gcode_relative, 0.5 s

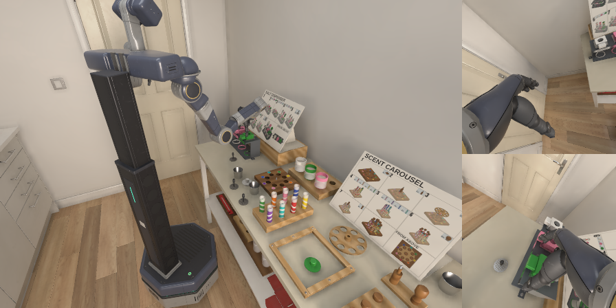R 522 -180 183, -15 9 -98, 49 87 1, 96, tips 15 -12 123, 24 104 125, 6 106 125, -10 40 66, -21 40 59. L 352 368 465, 0 0 -100, -100 0 0, 96, tips 15 12 123, 21 -106 124, 4 -106 125, -13 -107 122, -28 -104 102. Base. Camera -565 -930 803, 68 53 -51, 60 -80 -4

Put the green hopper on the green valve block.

T1 G91 G1 X-7.1 Y-62.5 Z7.0 A-1.4 B-0.6 C-11.8 S69.4
T1 M100 (thumb) 0.0 17.0 1.7
T1 M100 (index) -0.5 -16.4 1.3
T1 M100 (middle) -0.1 -17.7 0.8
